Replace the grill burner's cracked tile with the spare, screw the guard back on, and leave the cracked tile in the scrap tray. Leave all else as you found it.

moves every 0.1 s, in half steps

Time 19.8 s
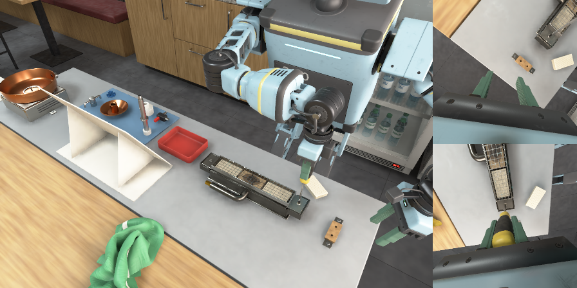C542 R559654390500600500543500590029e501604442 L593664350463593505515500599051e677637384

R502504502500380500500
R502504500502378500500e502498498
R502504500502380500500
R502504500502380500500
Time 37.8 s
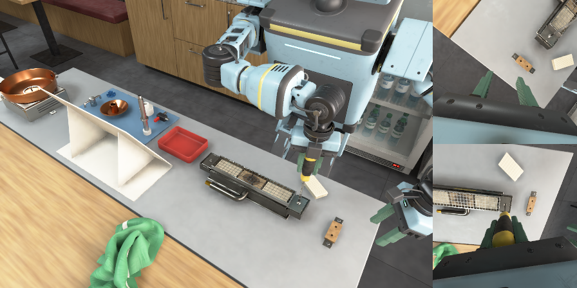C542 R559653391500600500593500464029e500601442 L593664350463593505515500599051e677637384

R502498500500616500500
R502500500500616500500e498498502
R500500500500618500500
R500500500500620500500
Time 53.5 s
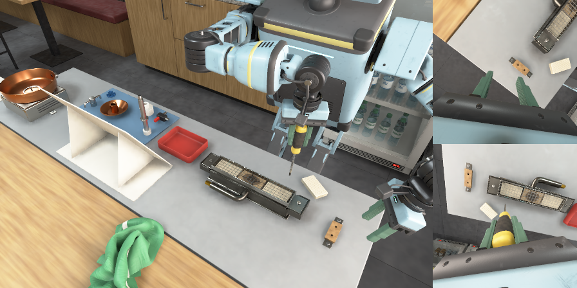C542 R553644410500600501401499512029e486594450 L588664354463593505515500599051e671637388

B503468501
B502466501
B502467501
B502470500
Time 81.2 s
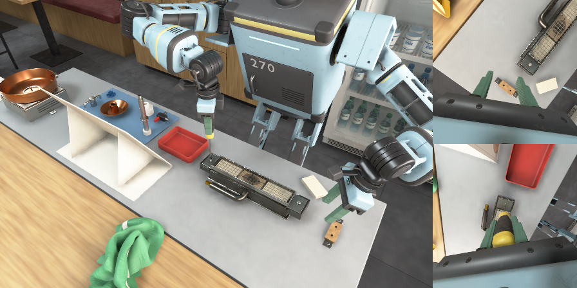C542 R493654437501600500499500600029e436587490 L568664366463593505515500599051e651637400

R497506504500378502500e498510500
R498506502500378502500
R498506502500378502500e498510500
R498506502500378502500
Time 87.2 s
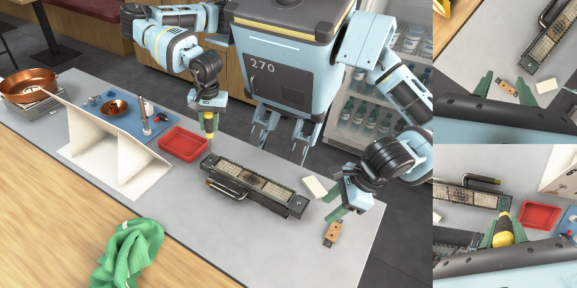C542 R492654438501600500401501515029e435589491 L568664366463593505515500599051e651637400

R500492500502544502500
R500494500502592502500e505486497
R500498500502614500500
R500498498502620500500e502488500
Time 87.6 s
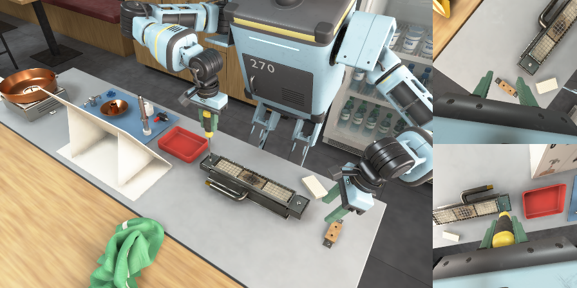C542 R492653438500600500423500564029e436587491 L568664366463593505515500599051e651637400

R500498500500620500500
R500500502500618500500e504486501
R500502500502620500500
R502498498502620500500e504484499
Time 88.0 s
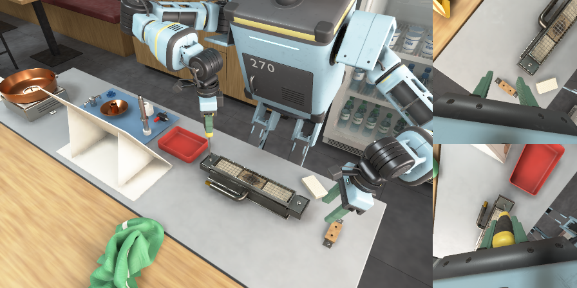C542 R492653438500600500502500600029e436585491 L568664366463593505515500599051e651637400

R500500498502618500500
R498500498502620500500e502484502
R498500502500622498500
R500498502500620500500e504482503
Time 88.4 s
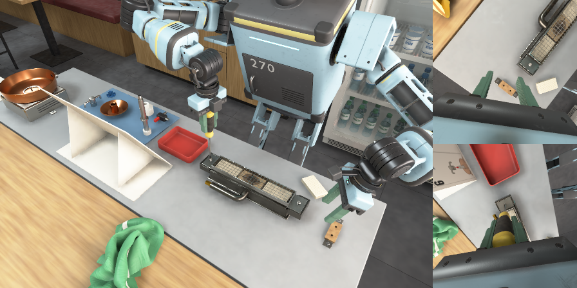C542 R492653438500600500579500561029e437582491 L568664366463593505515500599051e651637400

R500498500502618500500
R502500498502618500500e507484497
R500500498502620500500
R498500502500620498500e506480501
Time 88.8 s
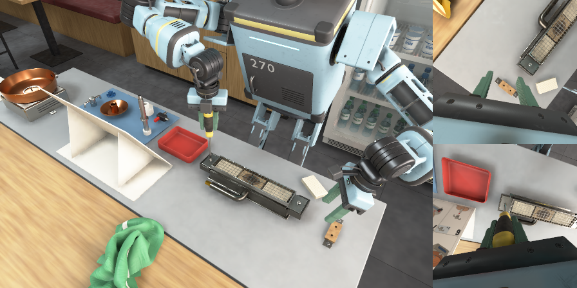C542 R492653438500600500598500478029e438578490 L568664366463593505515500599051e651637400

R498500502500620498500
R502498502500620500500e508478502
R504502501502620500500
R503498496502620500500e513476497
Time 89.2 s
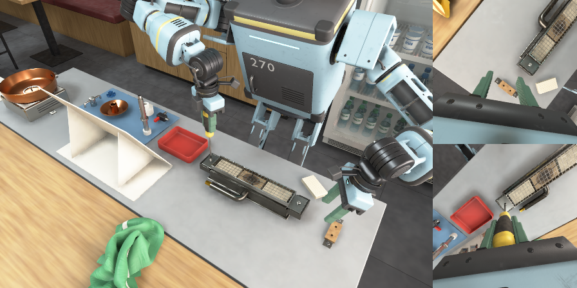C542 R492653438500600500545500411029e440574491 L568664366463593505515500599051e651637401

R498498498502620498500
R500498502500610500500
R500498500500570500500e508482502
R500500500500526500500
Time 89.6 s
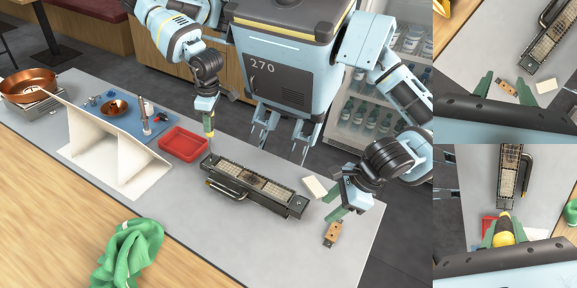C542 R492653438500600500473500404029e442570490 L568664366463593505515500599051e651637400

R500500500
hold
R500500500
R500508500
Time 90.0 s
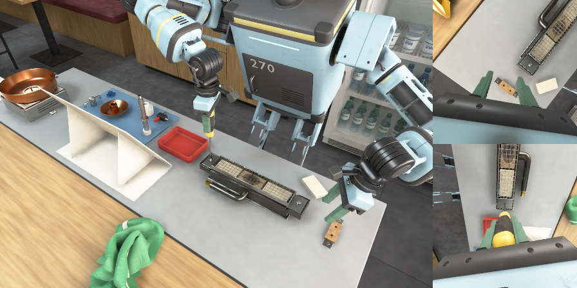C542 R492653438500600500471500404029e442569490 L568664366463593505515500599051e651637400

R500514500500492500500
R498510500500454500500
R500504500498410500500e490522500
R500504500498388500500
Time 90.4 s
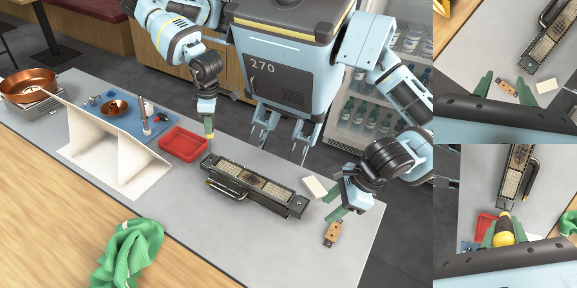C542 R492654438500600500503500400029e441572490 L568664366463593505515500599051e651637400

R500504502498382500500e492520500
R500504500500382500500
R500504500500384500500e492520498
R500504500500382500500
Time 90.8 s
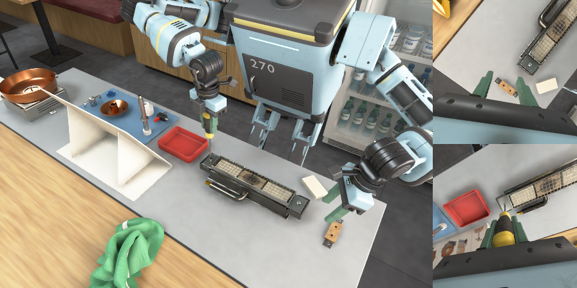C542 R492654438500600500578500437029e439576490 L568664366463593505515500599051e651637400

R500506500500382500500e492518500
R500506500500384500500
R500506502500384500500e491518502
R500506502500384500500
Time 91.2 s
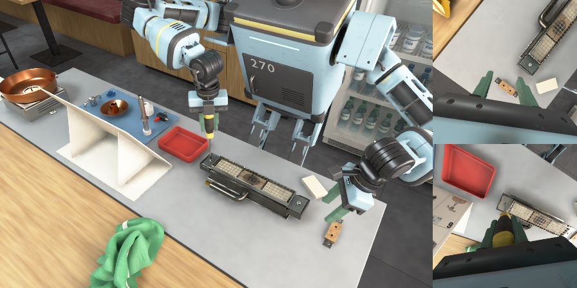C542 R492654437500600500598500519029e438580490 L568664366463593505515500599051e651637400

R498506502500384500500e496514499
R498506502500384500500
R498506502500384500500e496516499
R500506502500384502500
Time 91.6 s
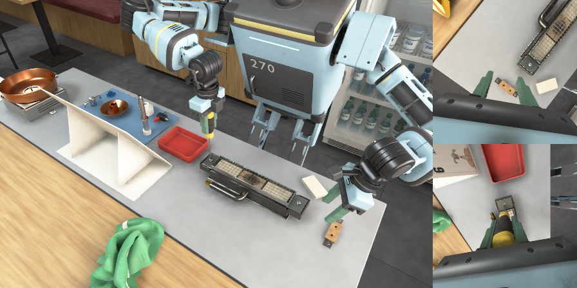C542 R492654437501600500550500586029e437583490 L568664366463593505515500599051e651637400

R500506502500384502500e498510498
R500506502500382502500
R500506502500384502500e498512498
R498506502500384500500
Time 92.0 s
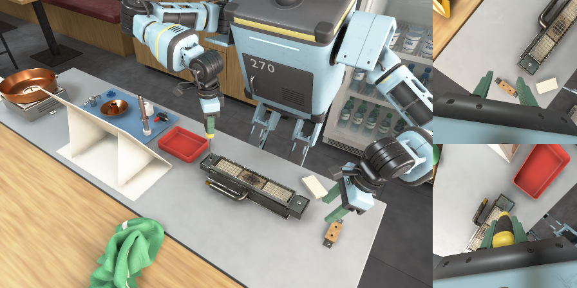C542 R493654437500600500467500594029e436585490 L568664366463593505515500599051e651637400

R498506502500384500500e496514501
R495506503498384500500
R495506503498382500500e498510502
R500506502500382502500
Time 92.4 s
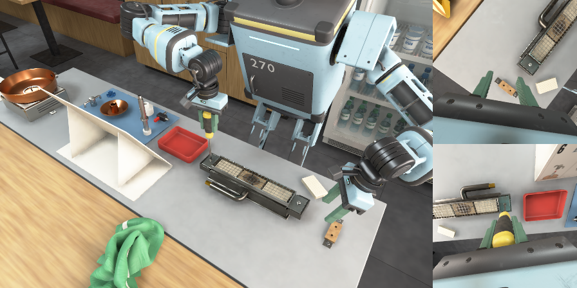C542 R492654438501600500407501537029e435588491 L568664366463593505515500599051e651637400

R500506500500384502500e501508496
R500506500500384502500
R497504504498392500500e500508500
R500492502500430500500
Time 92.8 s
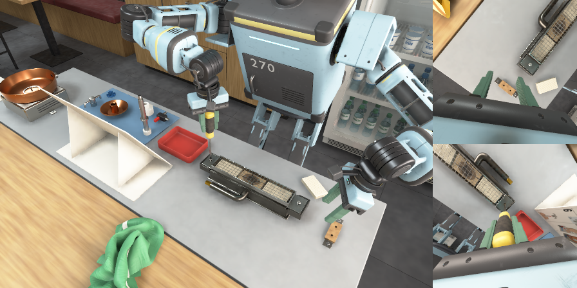C542 R492654438500600500410500455029e435589490 L568664366463593505515500599051e651637400

R502478502500480500500
R509464504502530500500
R520462512500566500500
R534470521502580500500e511468494
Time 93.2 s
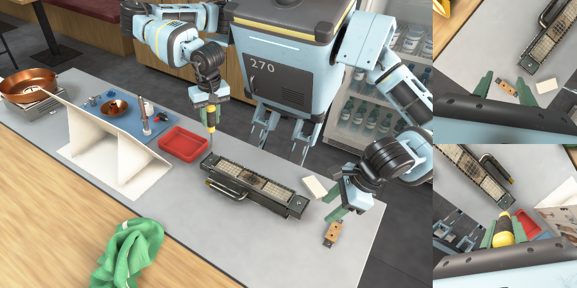C542 R494648439500600500405500468029e436586491 L568664366463593505515500599051e651637400

R545478528502580500500e517466489
R546486526502568500500e515472489
R536494522500548500500
R520500514500526500500
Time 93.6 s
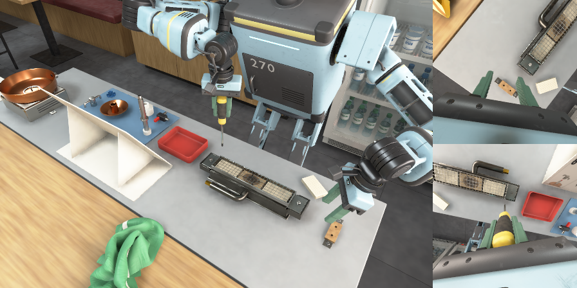C542 R503645445500600500401500517029e439580488 L568664366463593505515500599051e651637400

R505498503500510500500
R500500500
hold
R498498502 L500502502500502498494
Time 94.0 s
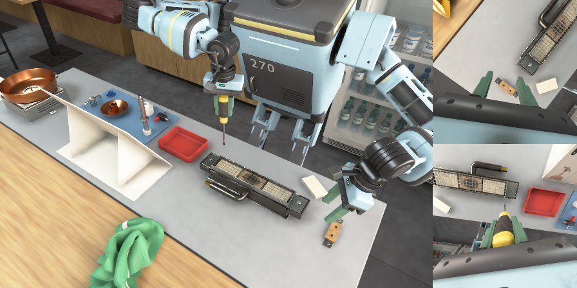C542 R504645445500600500402500521029e439580488 L568664366463593505515500599051e651637400

R482482507498506500500 L492510517495510493500
R466462517494514501500 L484522536491518486491
R452444527491520502500 L476534556486530477500
R440432533491526502500e469466579 L471542570486538471491
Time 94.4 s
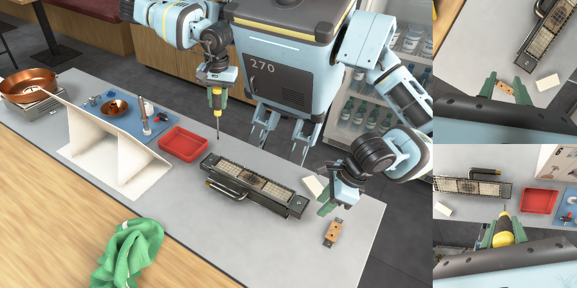C542 R497638448499600496404500530029e435577496 L565668373473596504528504596036e647639399

R434428535489528502500e471466590 L471544574488540467500e441520478
R434430535489528502500e473474592 L471540570490538469497e443502472
R431438537491528502500e475488593 L479532555493532476500e452492474
R424442540489528502500e478496598 L486520536495522483500e466488479
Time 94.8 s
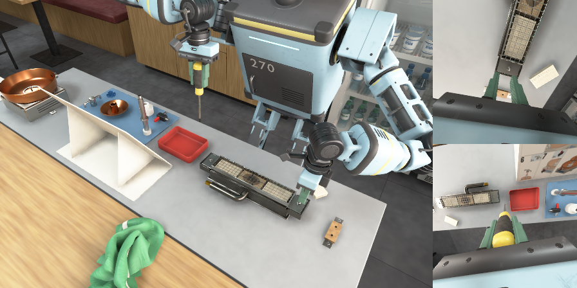C542 R483623456496599489413502549029e429571516 L559677387496600500553502584024e636640394

R417458544491528502500e479510602 L494512519500510490500e480494488
R411468547491526502500e484520599
R410476549491526504500e488528596 L500500500
R410482549491526504500e493534593
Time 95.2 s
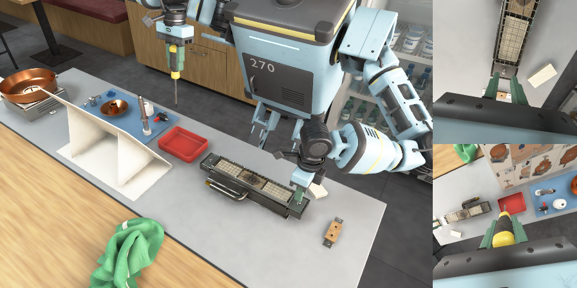C542 R464615466491598483425505565029e426575538 L558678389500600500557500582024e633639392

R408486549491524502500e500536590
R409484547491524502500
R408486549491524502500
R409486547491526502500
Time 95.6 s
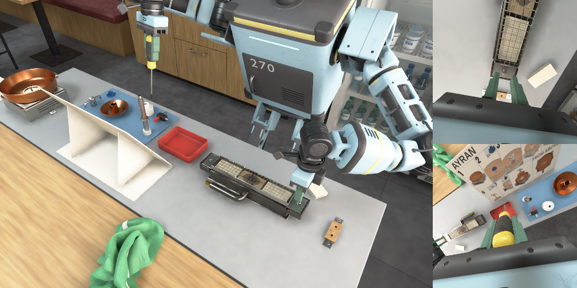C542 R444612476486597478438509578029e426584557 L558678389500600500557500582024e633640392

R412486549489526502500
R417486548489522502500
R433490537491518502500
R454492523496514501500
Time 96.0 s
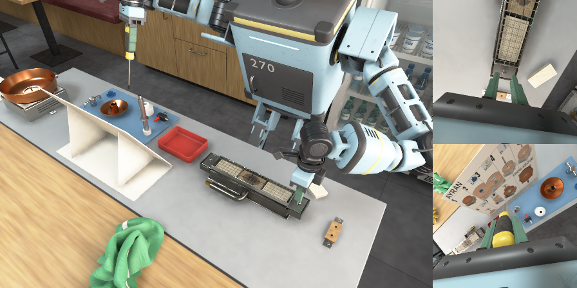C542 R427609486482595473451515586029e429592569 L558678389500600500557500582024e633640392

R476494509
hold
hold
hold
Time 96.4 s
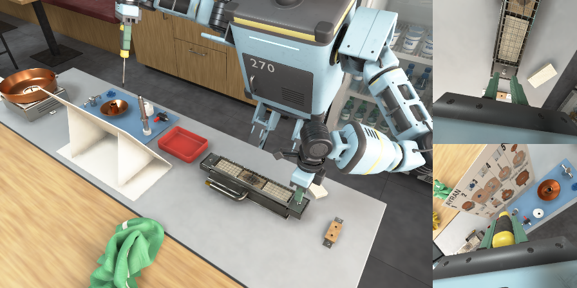C542 R424608487481595474454515588029e430592570 L558678389500600500557500582024e633640392

L500518502500502500500
L498536502
L498540502
L498532500
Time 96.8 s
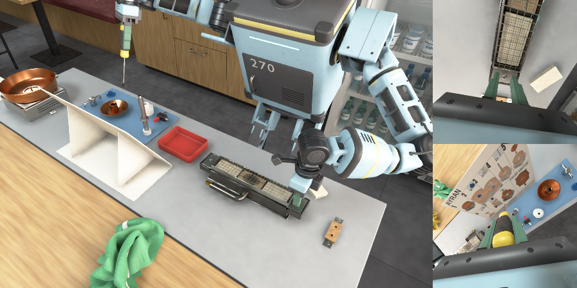C542 R424608487481595474454515587029e430592570 L558685390500600500558500582024e633641394

L500524500
L500518500
hold
L500506502
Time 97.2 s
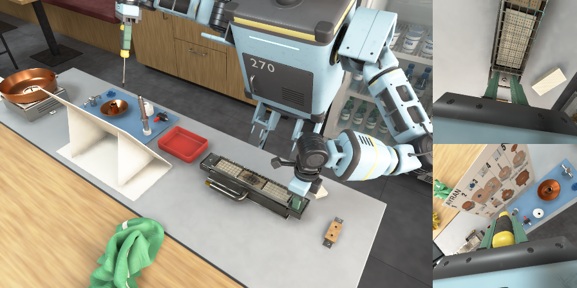C542 R424608487481594474454515587029e430592570 L558687389500600500558500582024e634642394

hold
hold
L500500502500500500497
L500496502500500500494
hold
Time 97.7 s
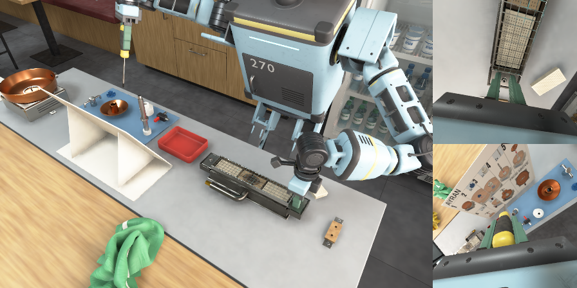C542 R424608487481595474454515587029e430592570 L558687390500600499558500582018e634643394

hold
L500498500502500500482
hold
L500500500
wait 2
L500498500
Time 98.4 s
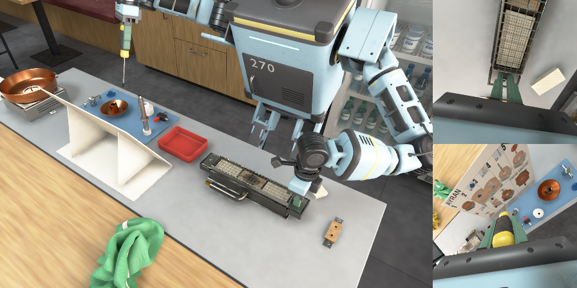C542 R424608487481595474454515587029e430592570 L558687390500600500558500582010e634642394

L500496500
L500494500
L500494500
L500496500
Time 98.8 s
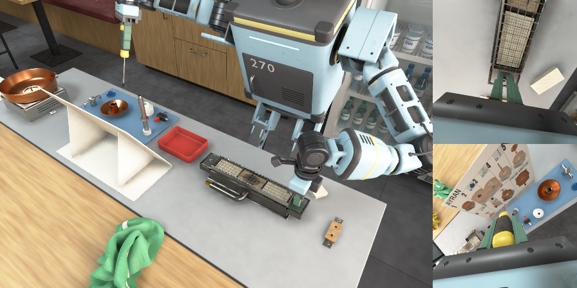C542 R424608487481595474454515587029e430592570 L558686390500600500558500582010e634642394

hold
hold
L507478495
L517458489
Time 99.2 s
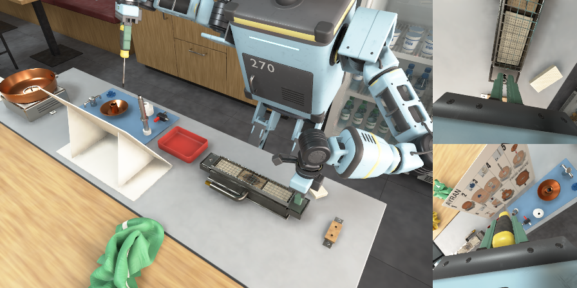C542 R424608487481595474454515587029e430592570 L558682389500600500558500582010e634641394

L542460476
L568476465
L584490458
L585502456
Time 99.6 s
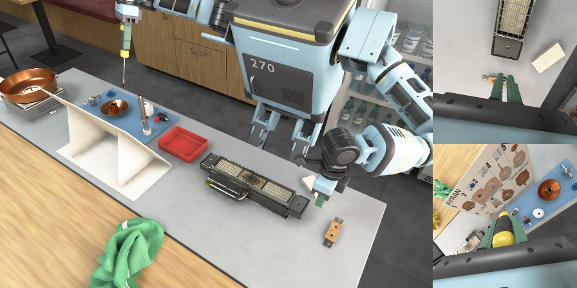C542 R424608487481595474454515587029e430592570 L573678381500600500558500582010e646633395

R500500500 L576522458
L564538466
L543542478
L523538488498500500500
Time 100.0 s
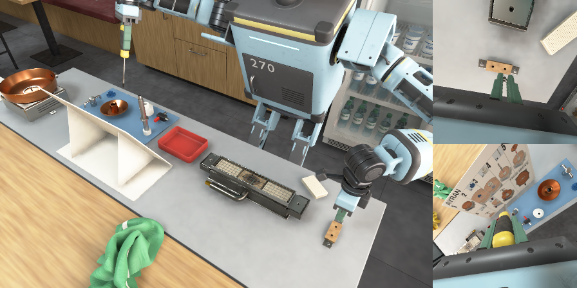C542 R424608487481595474454515587029e430592570 L585685375500600500558500581010e657626400

L507524495
hold
hold
hold
L497514504
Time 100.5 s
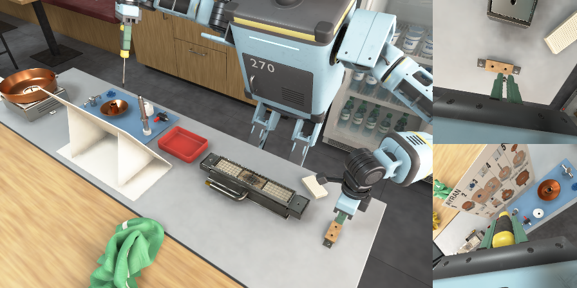C542 R424608487481595474454515587029e430592570 L585687375500600500558500581010e658627400

L494526507
L494530507
L495524505502498500500
L497520504
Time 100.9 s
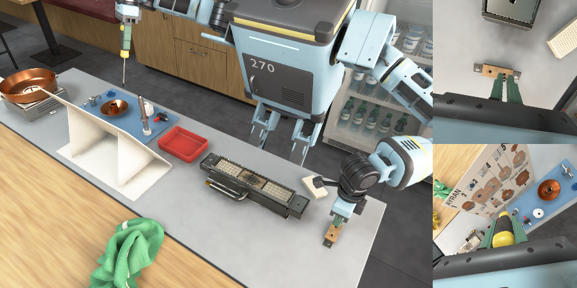C542 R424608487481595474454515587029e430592570 L584693376500600500558500582010e657630401

L500514500
L500510500
L500506500
L498504500
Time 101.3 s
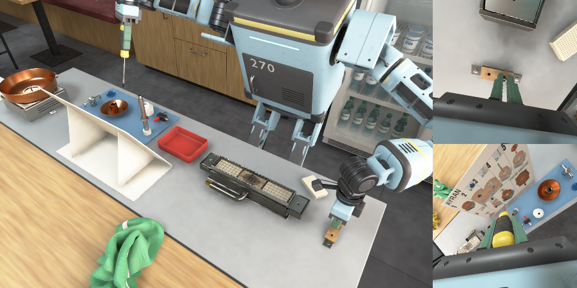C542 R424608487481595474454515587029e430592570 L584695376500600501557500582010e656631401

L496500497
L498500498
L502500498
L504500499
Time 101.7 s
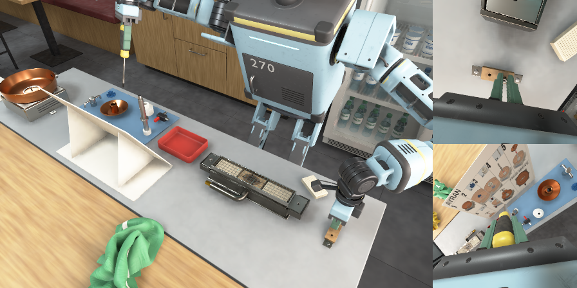C542 R424608487481595474454515587029e430592570 L584696376500600501557499582010e656631401

L504500501
L504502503
L501502504
hold
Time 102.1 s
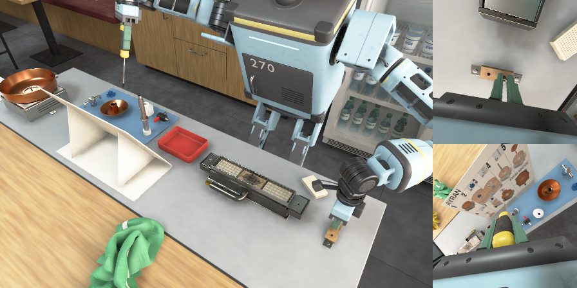C542 R424608487481595474454515587029e430592570 L584696376500600500557500582010e656630401

L497500504
L495500503500500500500
L496500501
L498500498
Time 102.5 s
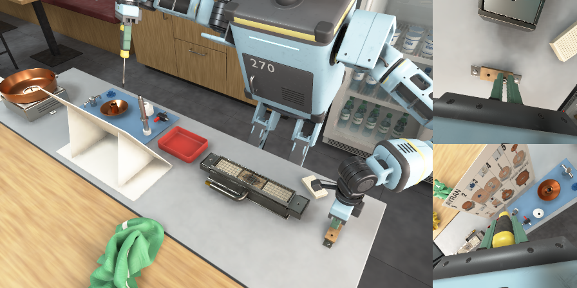C542 R424608487481595474454515587029e430592570 L584696376500600500557500582010e656631401

L499502496
L500502498
L502502500
L502504500
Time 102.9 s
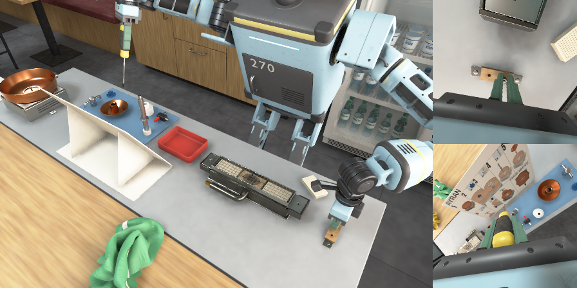C542 R424608487481595474454515587029e430592570 L584696376500600500557500582010e656631401

L502508500
hold
hold
hold
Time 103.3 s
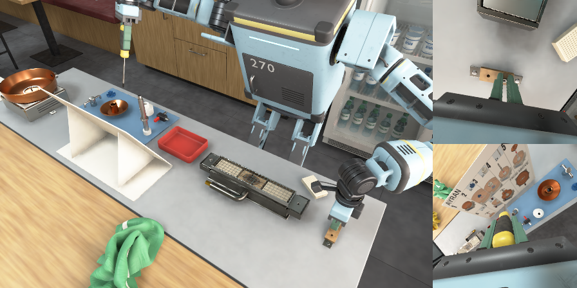C542 R424608487481595474454515587029e430592570 L584697376500600500557500582010e656631401

L500500500500500500514
hold
hold
hold
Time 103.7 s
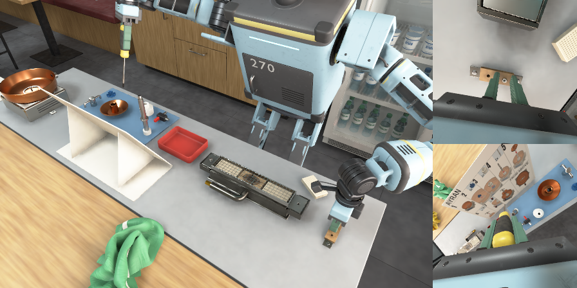C542 R424608487481595474454515587029e430592570 L584697376500600500557500582024e656631401

L500484500
L500456500
L486432507
L463422523
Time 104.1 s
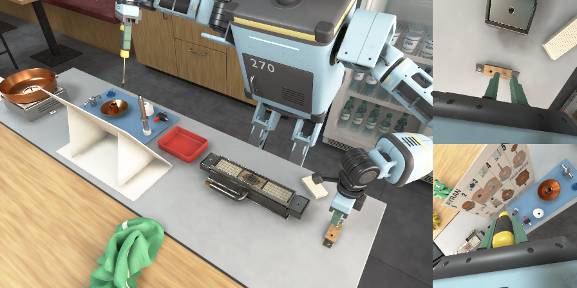C542 R424608487481595474454515587029e430592570 L582687377500600500557500582024e656629400

L439430538
L420452549
L409474557
L406490562e406538470
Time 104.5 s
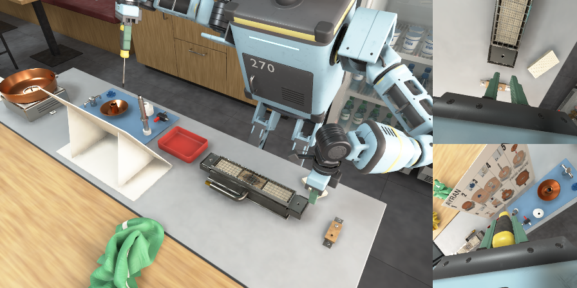C542 R424608487481595474454515588029e430592570 L565678388500600500557500582024e643635395

L403498564e402522470
L406500562e400506469
L406500562e396494470
L406500560e395488476
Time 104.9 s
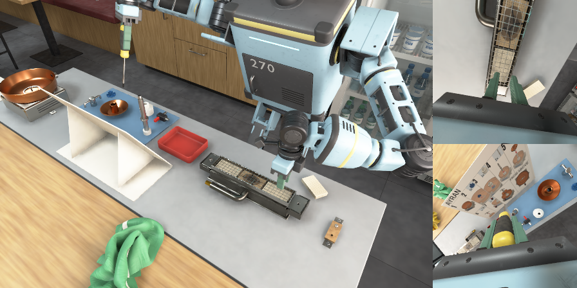C542 R424608487481595474454515588029e430592570 L544678402500600500557500582024e621638388

L404500562500502500500e389488485
L406500562e387482491
L406500562e389490504
L406500560e391498514
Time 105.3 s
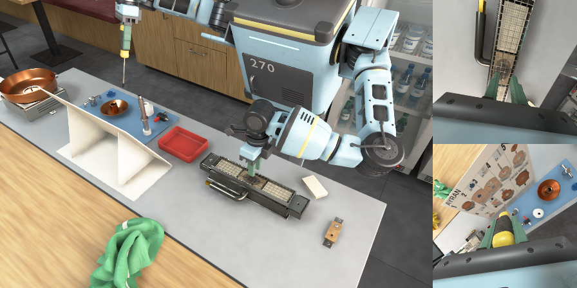C542 R424608487481595474454515587029e430592570 L524678415500600500558500582024e597635387

L406500562e390486518
L406500562e395482525
L404498562
L408500561
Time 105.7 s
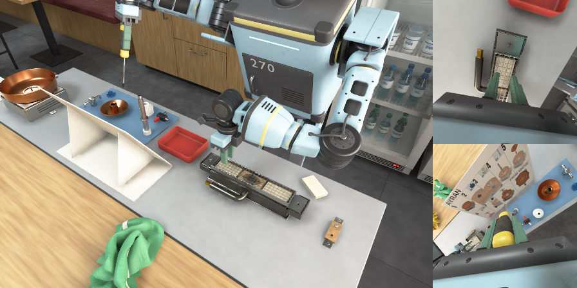C542 R424608487481595474454515588029e430592570 L503678429500600500558499582024e573632393

L420500553
L439500540
L462500525
L484500509
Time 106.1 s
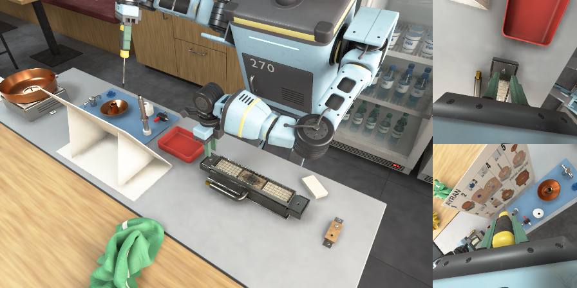C542 R424608487481595474454515587029e430592570 L492678436500600501558499582024e560632401

hold
L500500500
hold
L500510500
L501526496498500500500
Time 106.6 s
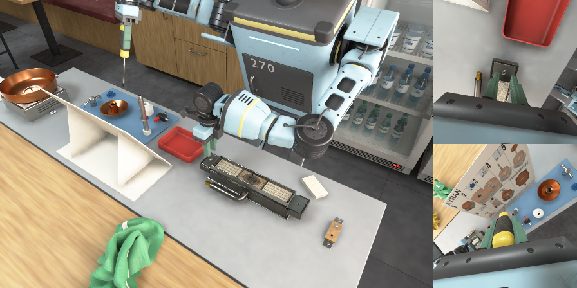C542 R424608487481595474454515587029e430592570 L491679436500600501558500582024e559632401

L503536495
L503536496
L502530498
L500522498
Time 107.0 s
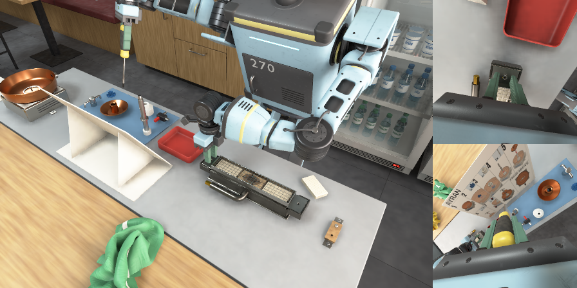C542 R424608487481595474454515587029e430592570 L492686435500600500558500582024e560635402

L500514498
hold
hold
L500504500
L500506500
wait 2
